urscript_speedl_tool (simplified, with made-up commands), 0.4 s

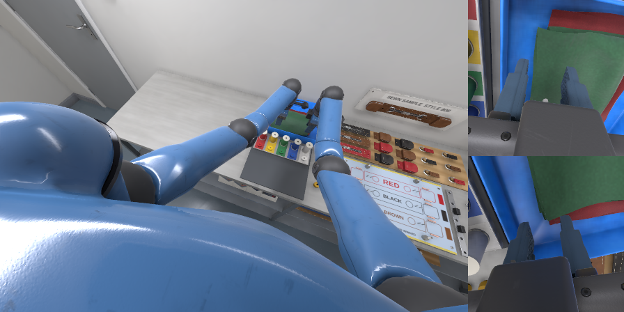R 388 660 520, 3 99 10, 36 -10 93, 32. L 243 661 575, 5 99 13, 35 -14 92, 39. Base. Camera 1564, 0 88 47, 100 0 0

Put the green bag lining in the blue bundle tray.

right: speedl(in_tool([-0.009, -0.006, -0.064, 0.00, 0.00, 0.00]), a=5)
right: rq_move(130)
left: speedl(in_tool([0.007, -0.004, -0.063, 0.07, 0.00, 0.00]), a=5)
left: rq_move(130)
set_base([0.000, 0.000, 0.000])
